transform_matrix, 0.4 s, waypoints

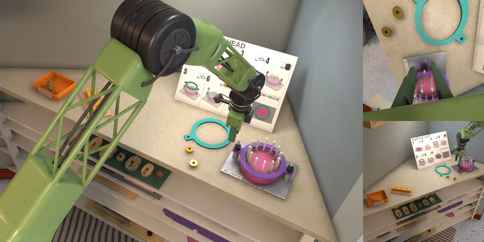R 933 -70 106, 1 0 -100, 95 32 0, 34. Camera 142 -465 1004, 56 44 -70, 66 -75 5
matrix: -0.320 0.948 0.005 0.933 0.948 0.320 -0.001 -0.070 -0.003 0.004 -1.000 0.106; gripper: 0.034

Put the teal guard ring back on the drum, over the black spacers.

matrix: -0.683 0.730 -0.002 0.912 0.730 0.683 0.002 0.035 0.002 0.000 -1.000 0.108
